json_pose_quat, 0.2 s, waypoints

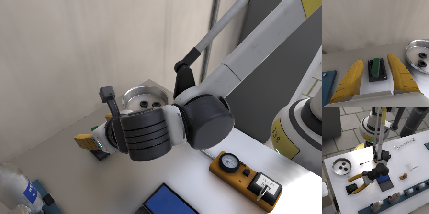R 738 65 64, 53 -59 -61, -71 -70 7, 74. Camera 591 448 492, -4 -73 -68, -100 4 2
{"arm": {"position": [0.738, 0.065, 0.064], "rotation": [0.195, 0.835, -0.331, 0.394], "gripper": 0.074}}

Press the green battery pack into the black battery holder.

{"arm": {"position": [0.737, 0.063, 0.092], "rotation": [0.222, 0.837, -0.275, 0.419]}}
